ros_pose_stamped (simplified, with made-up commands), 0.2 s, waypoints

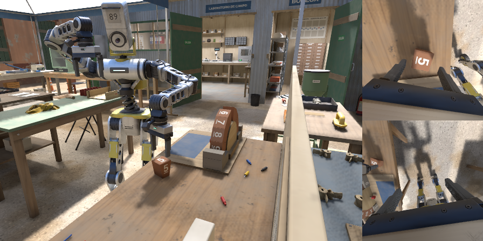R 427 8 409, 0 0 -100, 0 -100 0, 110. L 528 361 103, 0 0 -100, -56 -83 0, 82. Base. Camera 1370 623 507, -94 -19 -30, -20 98 -1
right_pose: {position: {x: 0.4271, y: 0.0085, z: 0.4090}, orientation: {x: 1.000, y: 0.000, z: 0.000, w: 0.000}}
right_gripper: {position: 0.1100}
left_pose: {position: {x: 0.5277, y: 0.3608, z: 0.1026}, orientation: {x: 0.955, y: -0.296, z: 0.001, w: 0.001}}
left_gripper: {position: 0.0818}
base: {forward: 0.0000, left: 0.0000, turn_left: 0.000}

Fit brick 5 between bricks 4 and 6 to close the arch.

left_pose: {position: {x: 0.5277, y: 0.3608, z: 0.0966}, orientation: {x: 0.954, y: -0.300, z: 0.001, w: 0.001}}
base: {forward: 0.0002, left: 0.0000, turn_left: 0.000}
